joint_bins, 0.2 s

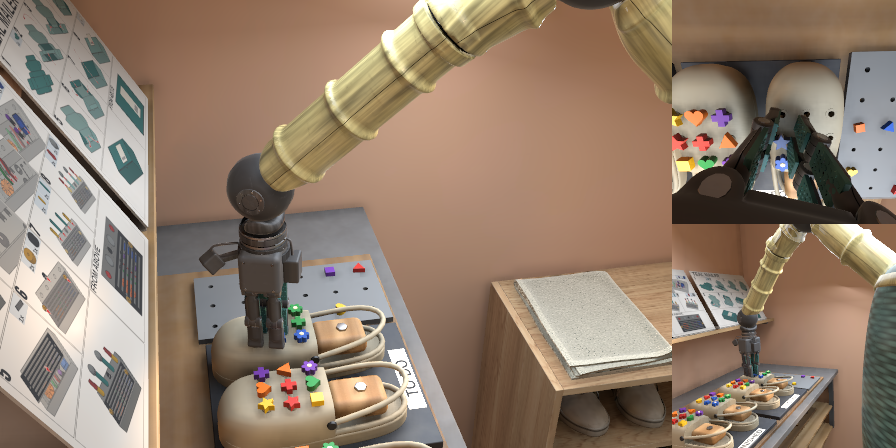R joints 138 -5 -7 94 12 -45 -7, 803 -240 117, 0 0 -100, -7 -100 0, 21. Torso joints 606. Camera 657 692 870, 4 -85 -52, -100 -5 0

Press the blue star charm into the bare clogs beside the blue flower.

128 128 128 128 128 128 128 81 128
